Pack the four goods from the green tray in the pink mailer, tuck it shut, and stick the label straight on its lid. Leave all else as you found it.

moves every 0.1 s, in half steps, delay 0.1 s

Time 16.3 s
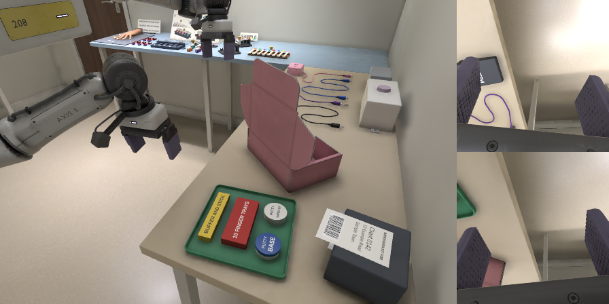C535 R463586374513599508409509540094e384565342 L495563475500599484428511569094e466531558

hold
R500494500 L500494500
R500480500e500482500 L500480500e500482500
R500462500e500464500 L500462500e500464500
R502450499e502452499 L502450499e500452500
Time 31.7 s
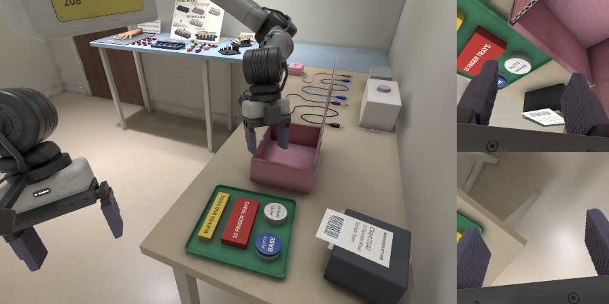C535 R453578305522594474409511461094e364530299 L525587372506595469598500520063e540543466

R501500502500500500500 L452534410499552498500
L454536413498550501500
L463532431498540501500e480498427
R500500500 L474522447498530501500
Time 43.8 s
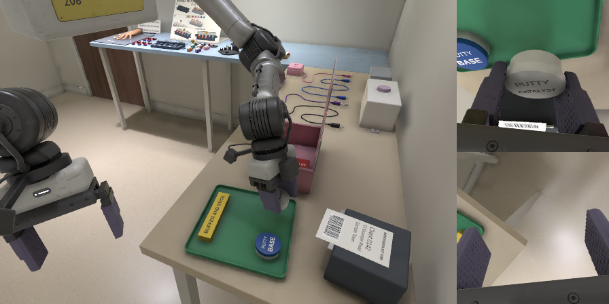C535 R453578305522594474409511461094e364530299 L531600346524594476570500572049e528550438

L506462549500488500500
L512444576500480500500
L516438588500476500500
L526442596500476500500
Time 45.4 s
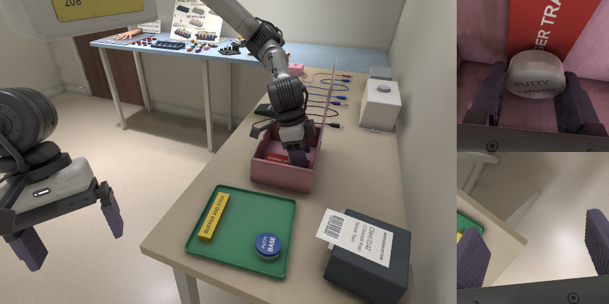C535 R453578305522594474409511461094e364530299 L552606390532594488535500594049e534551477

hold
hold
hold
hold
L500476500e510486501
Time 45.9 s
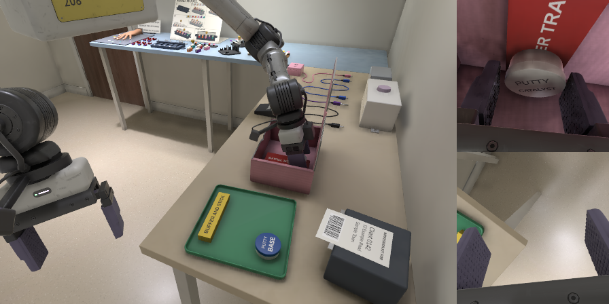C535 R453578305522594474409511461094e364530299 L552607390532594488535500594060e533552477

L499452498500500500503
L501434497500502500500
L494432494501506502500
L472436480500518500500
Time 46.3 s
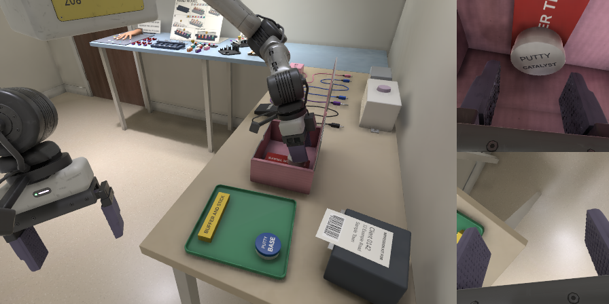C535 R453578305522594474409511461094e364530299 L552599390532594487535500594060e536549477

L449446460500534500500
L431468440500548500500
L429486427500554500500e504496445
L439502413500554500500
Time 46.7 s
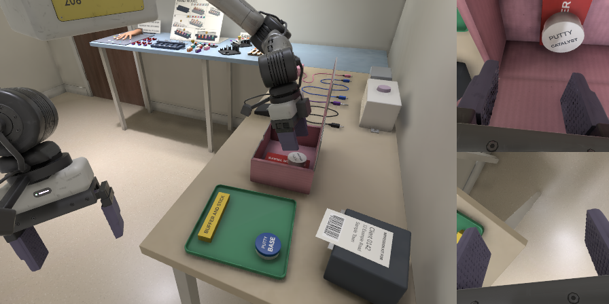C535 R453578305522594474409511461094e364530299 L543588383529594481554500584063e538546473

L456508405500550500500
L465514398500548500500
L470516397500546500500
L472518396500544500500
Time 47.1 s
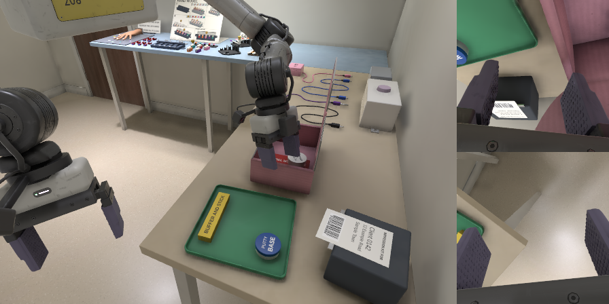C535 R453578305522594474409511461094e364530299 L533589364520594472581500559063e537546458

L473516398500544500500
L468516399498544501500
L470514405498544501500e475482413
L474512421500536500500
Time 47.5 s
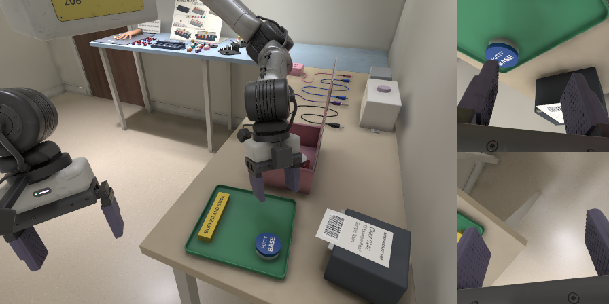C535 R453578305522594474409511461094e364530299 L527593343510594468595500530063e532545439

L481508443500526500500
L490504471500514500500
hold
hold
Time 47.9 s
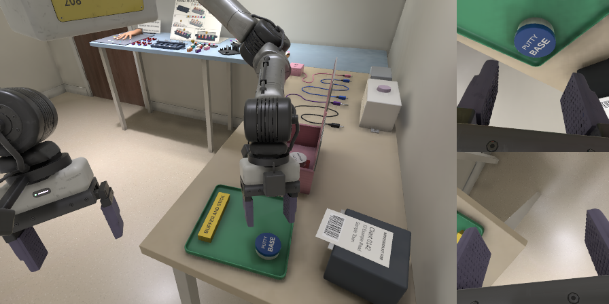C535 R453578305522594474409511461094e364530299 L522595330503594466599500510063e528542427

hold
L501518494
L501534487
L502544484
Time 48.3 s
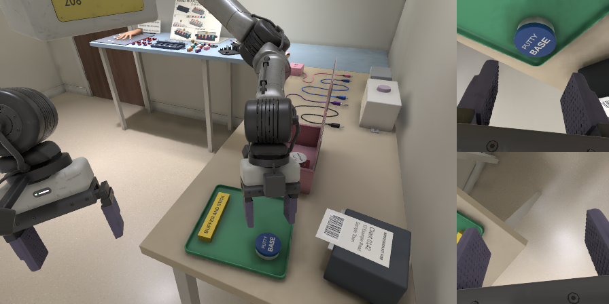C535 R453578305522594474409511461094e364530299 L523596330503594466600500510063e527542426

L502542484
L501540487
L501536487
L501528490
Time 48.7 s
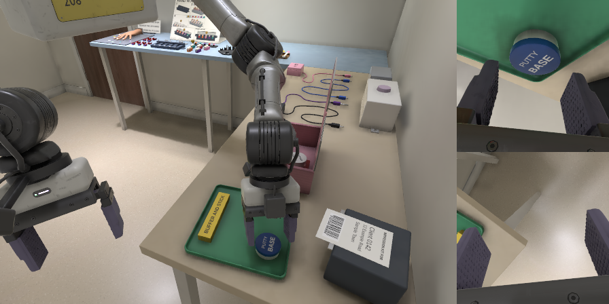C535 R453578305522594474409511461094e364530299 L523605326503594466600500510063e522545422

L500522493
L501512497
hold
hold
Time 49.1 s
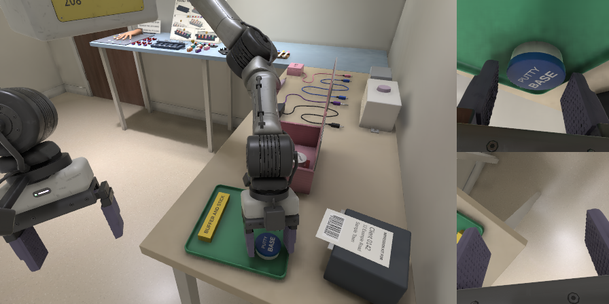C535 R453578305522594474409511461094e364530299 L523609325503594466600500510063e519546420

L502500499500500500497
L500500500500500500496
hold
hold
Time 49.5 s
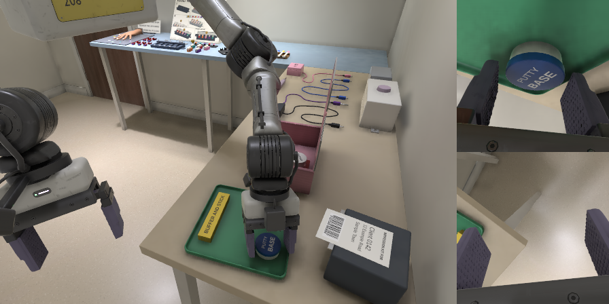C535 R453578305522594474409511461094e364530299 L523609325503594466600500510063e519545420

hold
L500500500500500500497
hold
L500500500500500500497
